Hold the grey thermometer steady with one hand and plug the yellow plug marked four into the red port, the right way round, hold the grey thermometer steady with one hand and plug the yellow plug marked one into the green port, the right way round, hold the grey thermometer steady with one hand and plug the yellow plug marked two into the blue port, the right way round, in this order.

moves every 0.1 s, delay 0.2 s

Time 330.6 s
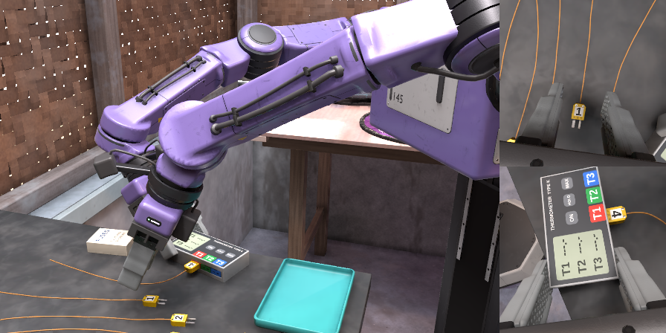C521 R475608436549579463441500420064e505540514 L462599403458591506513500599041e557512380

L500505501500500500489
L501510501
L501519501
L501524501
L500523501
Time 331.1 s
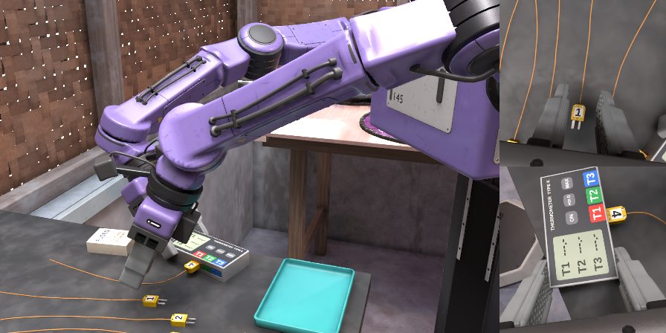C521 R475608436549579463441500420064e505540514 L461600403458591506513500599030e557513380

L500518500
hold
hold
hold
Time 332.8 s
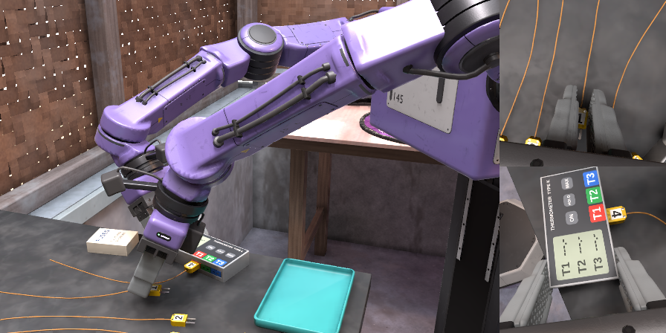C521 R475608436549579463441500420064e505540514 L463605404458591501502500600015e555513382

L511499504499476500500
L511500504500476500500
L511500504500476500500
L511501504500476500500
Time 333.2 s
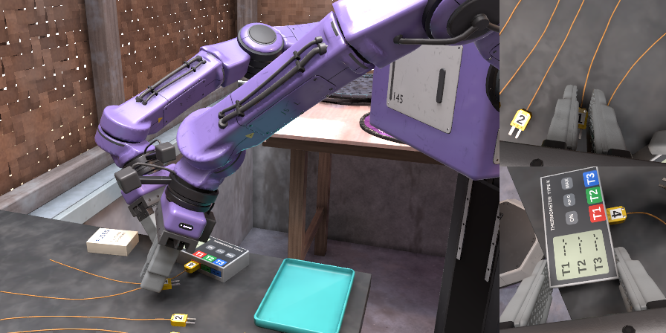C521 R475608436549579463441500420064e505541514 L467604406459591489475500597015e554506389

L512501505500476500500
L512501505500476500500
L512500505500476500500e495492523
L512501505500476500500
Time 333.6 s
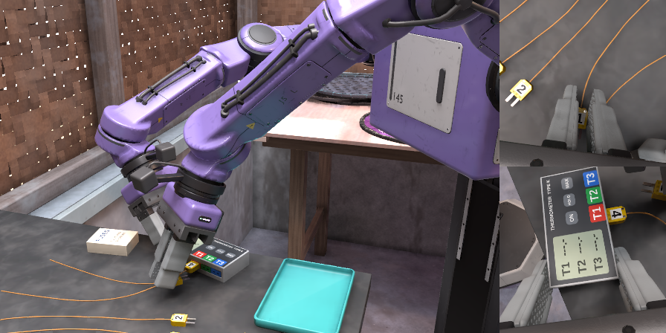C521 R475608436549579463441500420064e505540514 L470605407463591480453500588015e552503395

L512502505500477500500
L513502507500479500500
L513503508500482499500
L510503508500488499500
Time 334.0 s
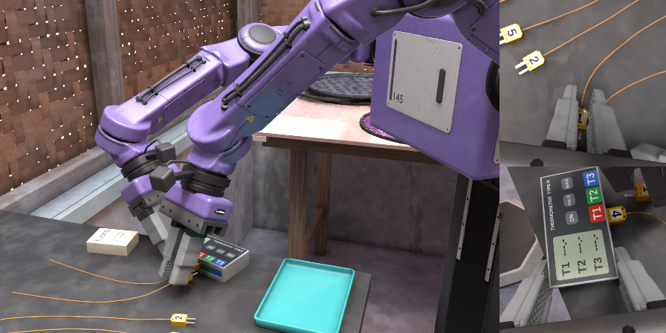C521 R475608436549579463441500420064e505540514 L474605408470591470429500571015e551501402

L507503507
L504502504500497500500
L502501502
hold
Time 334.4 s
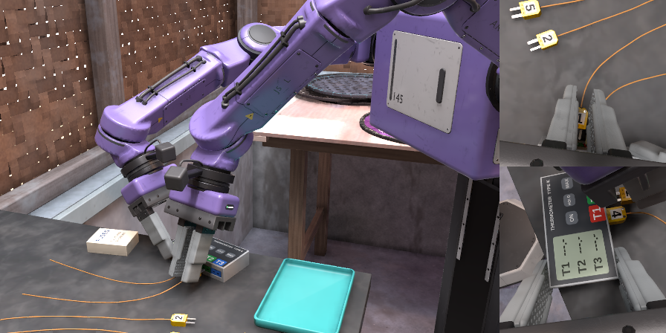C521 R475608436549579463441500420064e505540514 L477606411475591466421500561015e549500406

hold
L500499501
L501499502
L502500502
L502500502
L502501502
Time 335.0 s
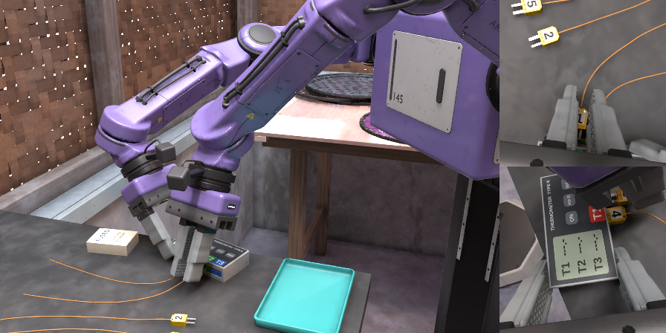C521 R475608436549579463441500420064e505540514 L478606411475591466420500560015e549500407

hold
L501501502
L501502502
hold
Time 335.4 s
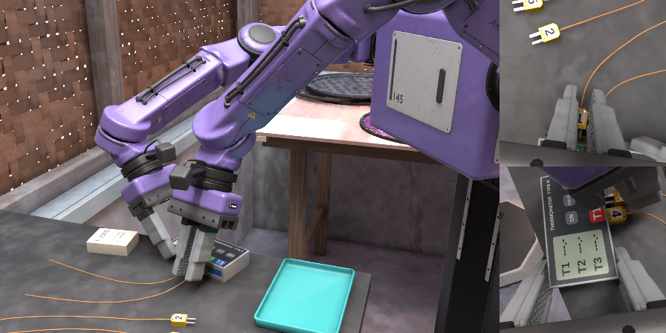C521 R475608437549579463441500420064e505540514 L478606412475591466420500560015e549500407

R500500499500501500500
L502500502
L502499503
R499500498500502500500 L503499504
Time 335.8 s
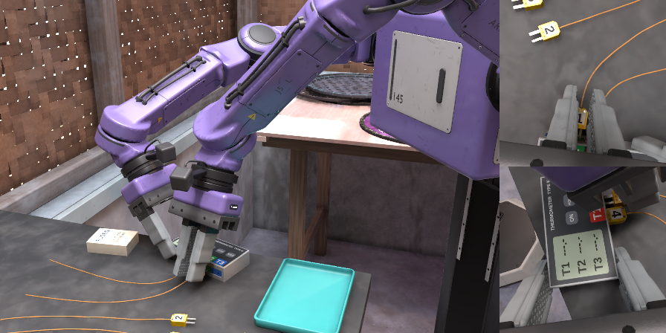C521 R475608437549579463441500419064e505541514 L478607412475591466420500560015e549500407

L503499505
hold
hold
hold
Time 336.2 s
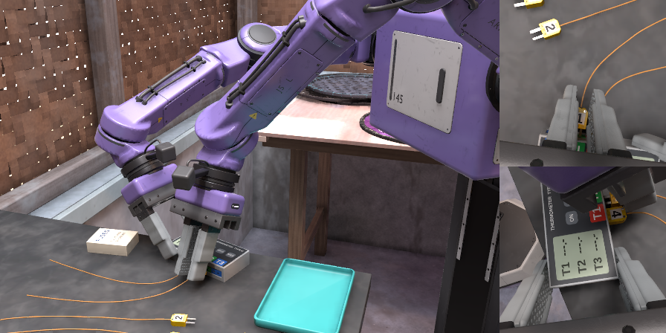C521 R475608437549579463441500419064e505540514 L479606413474590466420500560015e549500408

hold
L501499502501500499510
L501499502501500499506
hold
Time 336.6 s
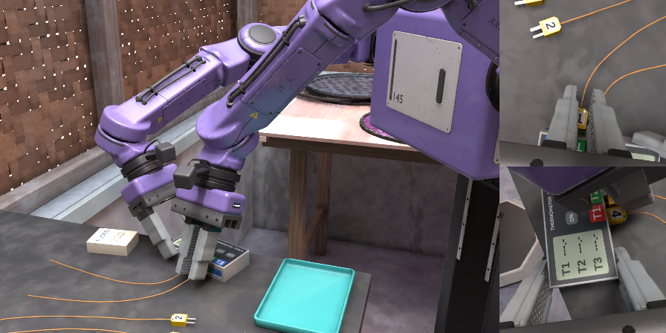C521 R475608437549579463441500420064e505540514 L479606413474590465420500560015e549499408

L501500502
L499500499
R500500499500500500500 L495501494
L494501491
R501500500
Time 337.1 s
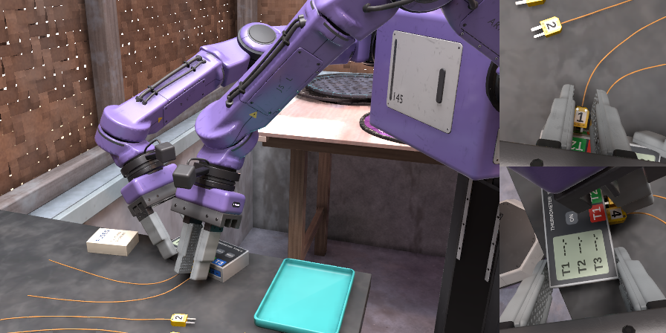C521 R475608437549579463440500420064e505540514 L479606413475591465420501560021e549500408

L497500495
hold
hold
hold
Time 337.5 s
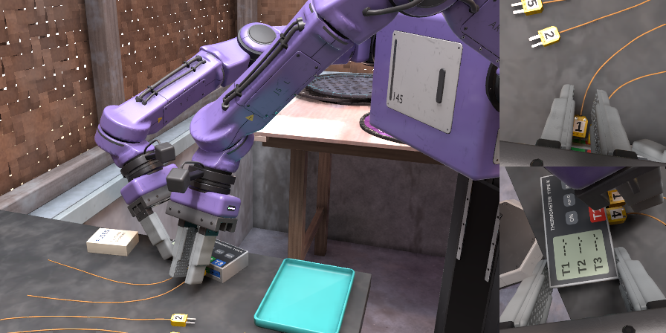C521 R475608436549579463440500420064e505540514 L478607411475591466420501560021e549501406

L500500500500500500487
hold
hold
hold
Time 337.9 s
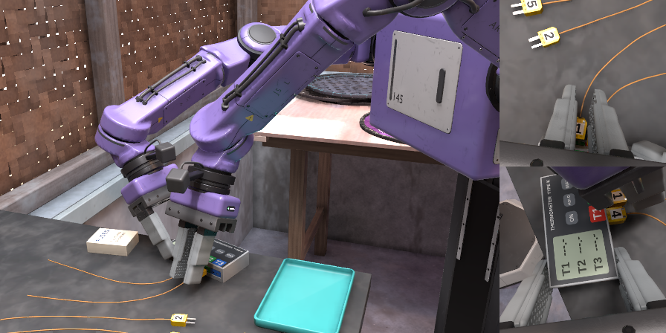C521 R475608436549579463440500420064e505540514 L478607411475591466420500560006e549501406

L501500501
L501499502
L502499503500501500500
R500500499500501500500 L503499505
R499500499 L504500506
R499500498500502500500 L503501506
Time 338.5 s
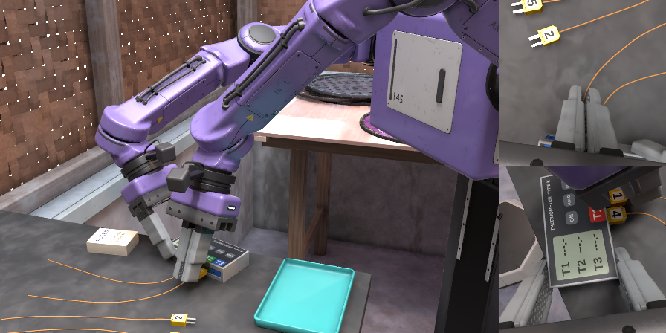C521 R475608436549579463440500420064e505540514 L478606411475591466420500560006e549500406

R498500497500503500500 L504501507
R498500497500504500500 L504501507500500500500
R497500496 L505501507
L505501507
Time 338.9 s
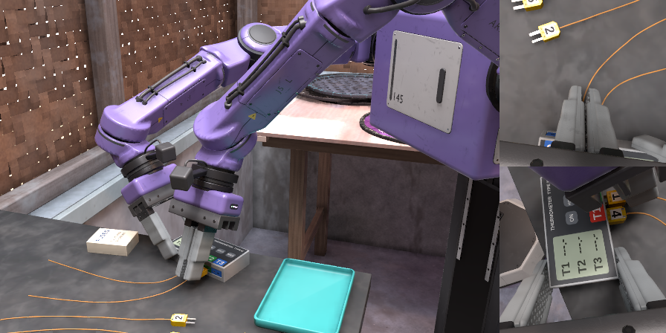C521 R475608437549579464441500419064e505540514 L479606412475590466420500560006e549500407

L504502507
hold
R498500497 L501501503
R499500498499502500500 L499500500
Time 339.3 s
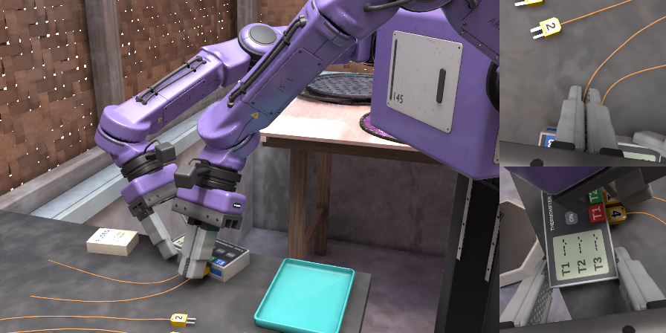C521 R475608437549579464441500420064e505541513 L479606413474590465420501560006e549499408

R499500499499501500500 L498500498
R500500499 L497500496
R501500500500500500500 L496499495501500500517
R501500500500499500500 L497497495
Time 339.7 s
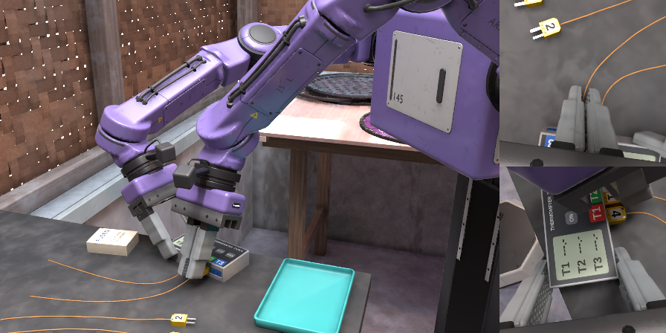C521 R475608437549579463440500420064e505540514 L479606413474590465420501560006e549500408

L498497496
L498497498
hold
hold
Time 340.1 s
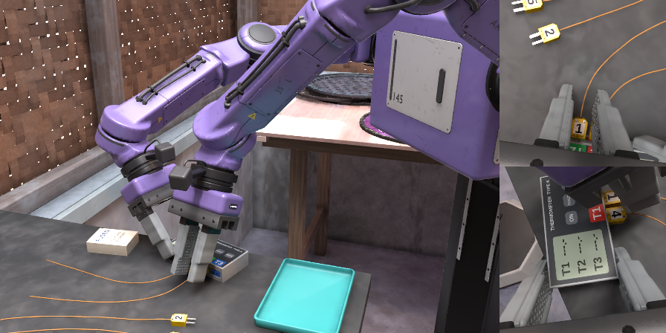C521 R475608436549579463440500420064e505540514 L478606412475591466420500561023e550500406

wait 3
L501492497
L502484493500502500507
L499480482500508500500
L497482473500516499500
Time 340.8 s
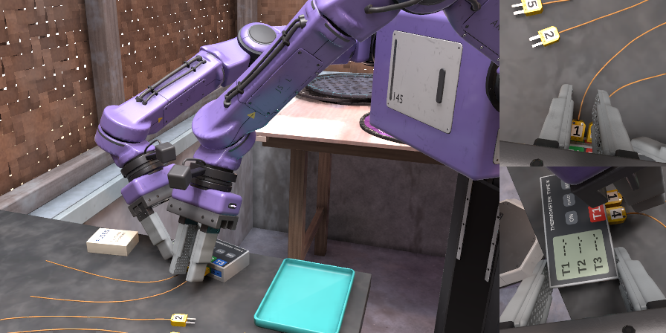C521 R475608436549579463441500420064e505540514 L478605411474591466420500560023e550500406

L495487470500521500500e516494473
L495492474500523500500
L495496481500524500500
L495498485500524500500
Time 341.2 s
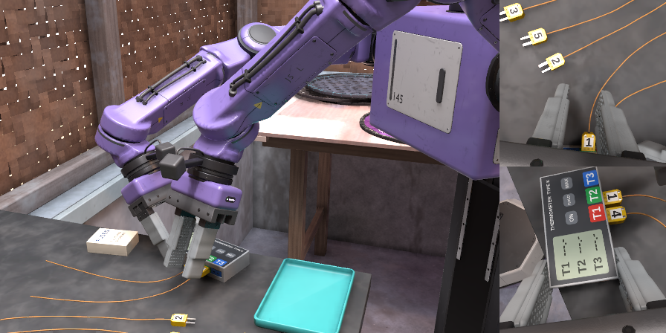C521 R475608436549579463440500420064e505540514 L477599404470591470429500571030e555497399

L495500488500524500500
L496501489500524500503
L496501491500525500500
L496500491500525500503
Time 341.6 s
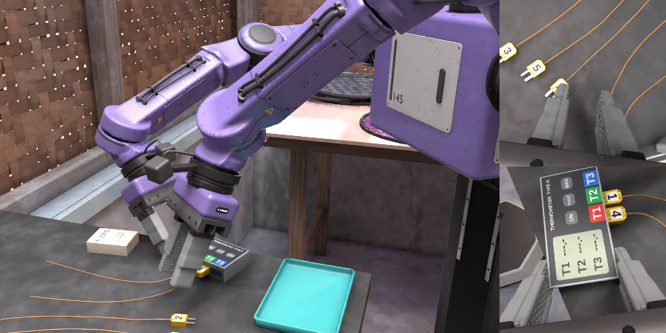C521 R475608436549579463440500420064e505540514 L475598399463591479451500587030e559497391

L496500492500524500500
L497501492500524500503
L497501492500524500500
L497501492500523500500
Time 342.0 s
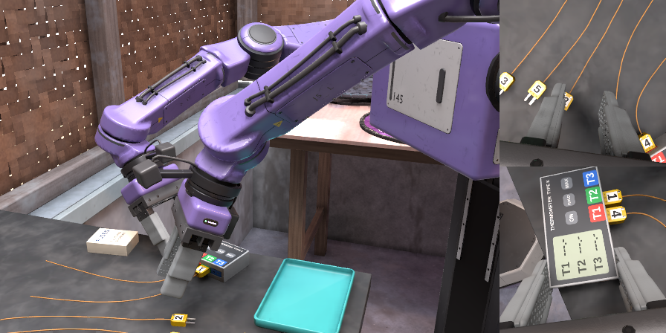C521 R475608436549579463440500420064e505540514 L474599396460591489474500596036e563501382

L497501493500520500500
L498500495500515501500
hold
L500500499500504500500
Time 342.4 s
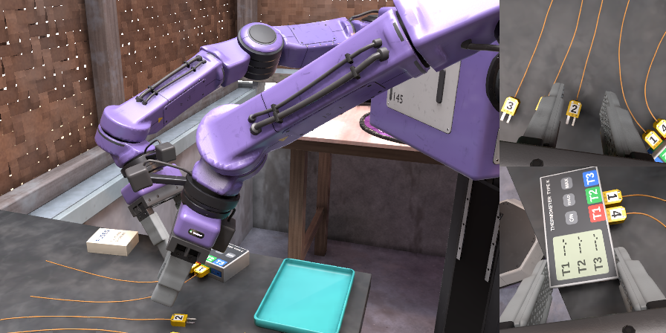C521 R475608436549579463440500420064e505540514 L473599393458591501502500600039e566506375

L500500500
hold
hold
hold
